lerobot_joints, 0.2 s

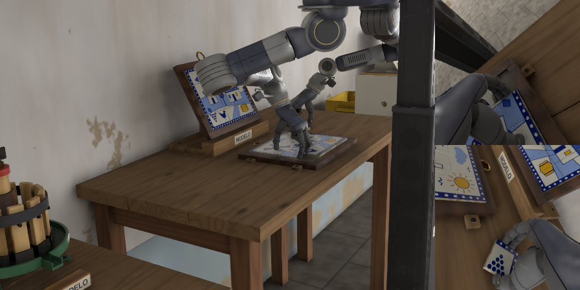R joints 90 64 -115 106 76 -42 -31, 386 -248 14, 0 0 -100, 68 73 0, 49, tips 14 13 124, 24 78 125, 7 78 125, -10 41 59, -21 40 53. L joints 36 69 -113 113 88 -83 -100, 241 111 34, 18 0 -98, 98 1 18, 69, tips 15 -5 124, 24 -89 125, 6 -89 125, -10 -41 64, -21 -39 58. Torso joints 636. Base. Camera -541 1540 522, 57 -77 -27, -81 -58 -5
{"right_j1.pos": 90.2, "right_j2.pos": 64.4, "right_j3.pos": -114.8, "right_j4.pos": 106.3, "right_j5.pos": 76.1, "right_j6.pos": -42.3, "right_j7.pos": -31.3, "right_grip.pos": 51, "right_thumb_x.pos": 14.5, "right_thumb_y.pos": 13.4, "right_thumb_z.pos": 124.3, "right_index_x.pos": 24.1, "right_index_y.pos": 77.5, "right_index_z.pos": 125.1, "right_middle_x.pos": 6.6, "right_middle_y.pos": 77.7, "right_middle_z.pos": 124.7, "right_ring_x.pos": -10.0, "right_ring_y.pos": 40.5, "right_ring_z.pos": 58.9, "right_little_x.pos": -21.5, "right_little_y.pos": 40.1, "right_little_z.pos": 53.3, "left_j1.pos": 36.2, "left_j2.pos": 69.4, "left_j3.pos": -112.6, "left_j4.pos": 112.7, "left_j5.pos": 88.3, "left_j6.pos": -82.7, "left_j7.pos": -100.2, "left_grip.pos": 72, "left_thumb_x.pos": 15.1, "left_thumb_y.pos": -5.0, "left_thumb_z.pos": 124.5, "left_index_x.pos": 23.7, "left_index_y.pos": -89.3, "left_index_z.pos": 125.2, "left_middle_x.pos": 6.3, "left_middle_y.pos": -89.0, "left_middle_z.pos": 124.8, "left_ring_x.pos": -9.6, "left_ring_y.pos": -40.7, "left_ring_z.pos": 64.0, "left_little_x.pos": -21.3, "left_little_y.pos": -38.7, "left_little_z.pos": 58.4, "t1.pos": 635.9, "forward.pos": 0.0, "left.pos": 0.0, "turn_left.pos": 0.0}

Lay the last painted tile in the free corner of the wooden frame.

{"right_j1.pos": 88.6, "right_j2.pos": 67.2, "right_j3.pos": -113.5, "right_j4.pos": 108.5, "right_j5.pos": 78.2, "right_j6.pos": -44.0, "right_j7.pos": -30.8, "right_grip.pos": 36, "right_thumb_x.pos": 16.7, "right_thumb_y.pos": 43.6, "right_thumb_z.pos": 118.1, "right_index_x.pos": 22.7, "right_index_y.pos": 62.5, "right_index_z.pos": 122.3, "right_middle_x.pos": 6.0, "right_middle_y.pos": 64.5, "right_middle_z.pos": 121.5, "right_ring_x.pos": -10.1, "right_ring_y.pos": 41.4, "right_ring_z.pos": 57.6, "right_little_x.pos": -21.5, "right_little_y.pos": 41.1, "right_little_z.pos": 51.3, "left_j1.pos": 36.3, "left_j2.pos": 69.6, "left_j3.pos": -112.2, "left_j4.pos": 113.1, "left_j5.pos": 88.1, "left_j6.pos": -82.7, "left_j7.pos": -100.0, "left_grip.pos": 70, "left_thumb_x.pos": 15.1, "left_thumb_y.pos": -5.5, "left_thumb_z.pos": 124.5, "left_index_x.pos": 23.7, "left_index_y.pos": -88.0, "left_index_z.pos": 125.3, "left_middle_x.pos": 6.2, "left_middle_y.pos": -87.9, "left_middle_z.pos": 124.8, "left_ring_x.pos": -9.6, "left_ring_y.pos": -40.7, "left_ring_z.pos": 65.9, "left_little_x.pos": -21.6, "left_little_y.pos": -38.6, "left_little_z.pos": 60.0, "t1.pos": 635.5, "forward.pos": 0.0, "left.pos": 0.0, "turn_left.pos": 0.0}
